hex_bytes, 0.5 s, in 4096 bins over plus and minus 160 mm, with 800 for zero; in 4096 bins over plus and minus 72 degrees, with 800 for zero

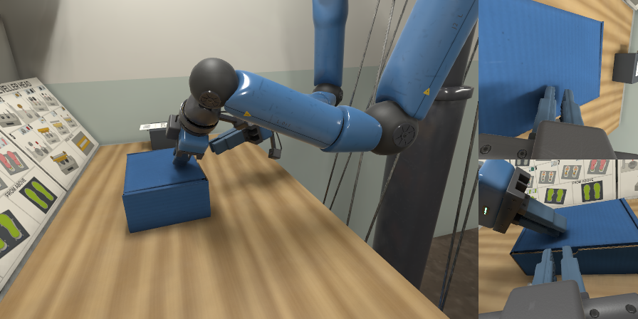R -58 198 613, -83 28 -48, -49 6 87, 13. L -133 205 570, -42 72 55, -5 -63 78, 11. Base. Camera 322, -1 35 93, 100 3 0

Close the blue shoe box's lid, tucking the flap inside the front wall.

800800800800800800DC97E97CF843800800800DC9800800800
